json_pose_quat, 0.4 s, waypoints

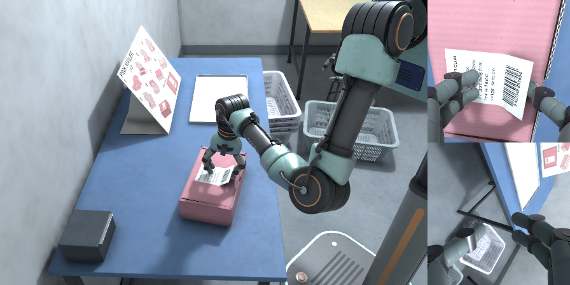R 401 -229 188, 72 26 -64, 61 22 77, 30, tips 0 -24 146, 12 23 147, -12 23 147. L 366 359 103, 11 7 -99, -82 -55 -13, 52, tips 0 38 145, 12 -31 147, -12 -31 146. Base. Camera -208 881 877, 58 -50 -65, -67 -74 -2
{"right": {"position": [0.401, -0.229, 0.188], "rotation": [0.242, 0.521, 0.742, 0.346], "gripper": 0.030, "thumb": [0.000, -0.024, 0.146], "index": [0.012, 0.023, 0.147], "middle": [-0.012, 0.023, 0.147]}, "left": {"position": [0.366, 0.359, 0.103], "rotation": [0.058, -0.880, 0.471, -0.031], "gripper": 0.052, "thumb": [0.000, 0.038, 0.145], "index": [0.012, -0.031, 0.147], "middle": [-0.012, -0.031, 0.146]}, "base": [0.000, 0.000, 0.000]}

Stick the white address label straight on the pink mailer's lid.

{"right": {"position": [0.402, -0.228, 0.188], "thumb": [0.000, -0.024, 0.145]}, "left": {"position": [0.369, 0.361, 0.097], "rotation": [-0.023, -0.882, 0.471, 0.013], "gripper": 0.044, "thumb": [0.000, 0.031, 0.145], "index": [0.012, -0.030, 0.147], "middle": [-0.012, -0.030, 0.146]}}
